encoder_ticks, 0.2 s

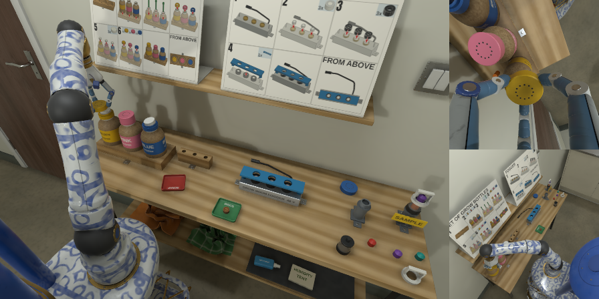R joints -25 20 17 63 -7 98 -79, 435 272 235, 1 -1 -100, -50 87 -2, 50, tips 0 -33 146, 29 17 146, -29 17 146. Torso joints 362. Base. Camera -172 -458 747, 70 27 -66, 36 -93 0
1763,2278,2245,2761,1970,3162,1144,50,0,-33,146,29,17,146,-29,17,146,362,0,0,2048

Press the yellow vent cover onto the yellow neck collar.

1738,2365,2246,2612,1949,3225,1147,35,0,-3,132,-8,-4,124,9,-5,123,362,0,0,2048
